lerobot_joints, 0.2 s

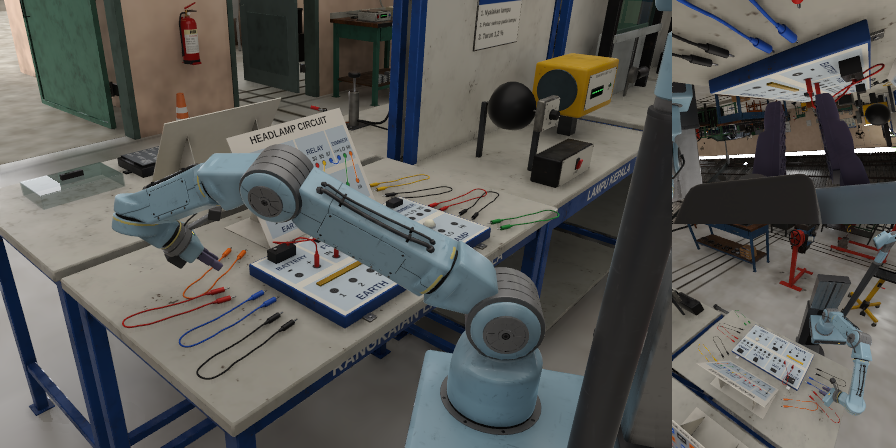R joints -5 57 -17 62 -55 113 -83, 624 -122 82, -51 -47 -72, 67 -74 0, 23. Torso joints 515. Base. Camera 112 801 666, 24 -87 -43, -96 -27 0
{"j1.pos": -4.9, "j2.pos": 57.5, "j3.pos": -16.8, "j4.pos": 61.5, "j5.pos": -55.4, "j6.pos": 112.7, "j7.pos": -83.1, "grip.pos": 31, "t1.pos": 514.8, "forward.pos": 0.0, "left.pos": 0.0, "turn_left.pos": 0.0}

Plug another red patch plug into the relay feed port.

{"j1.pos": -6.8, "j2.pos": 67.5, "j3.pos": -17.3, "j4.pos": 52.2, "j5.pos": -64.1, "j6.pos": 121.3, "j7.pos": -88.8, "grip.pos": 31, "t1.pos": 515.6, "forward.pos": 0.0, "left.pos": -0.1, "turn_left.pos": 0.0}
